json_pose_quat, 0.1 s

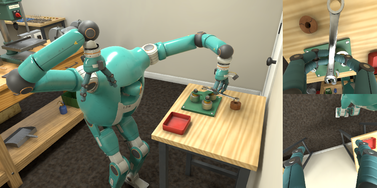R 281 -300 1161, 0 0 -100, 0 100 0, 126, tips 0 -75 146, 12 74 147, -12 74 147. L 512 303 956, -1 -1 -100, -5 -100 1, 12, tips 0 19 130, 12 -10 131, -12 -10 131. Base. Camera 957 -749 1591, -61 62 -50, 73 68 -5
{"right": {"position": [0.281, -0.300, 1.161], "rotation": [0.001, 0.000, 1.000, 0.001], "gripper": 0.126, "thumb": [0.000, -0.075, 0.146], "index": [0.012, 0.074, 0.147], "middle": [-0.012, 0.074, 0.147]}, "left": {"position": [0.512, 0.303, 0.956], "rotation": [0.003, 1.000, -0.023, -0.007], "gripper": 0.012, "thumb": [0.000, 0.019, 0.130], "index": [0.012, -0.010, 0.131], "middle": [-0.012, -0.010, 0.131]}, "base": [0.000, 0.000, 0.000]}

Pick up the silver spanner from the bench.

{"right": {"position": [0.280, -0.300, 1.161]}, "left": {"position": [0.484, 0.315, 0.958], "rotation": [0.001, 0.993, 0.121, -0.011], "gripper": 0.000, "thumb": [0.000, 0.013, 0.127], "index": [0.012, -0.005, 0.128], "middle": [-0.012, -0.005, 0.128]}}
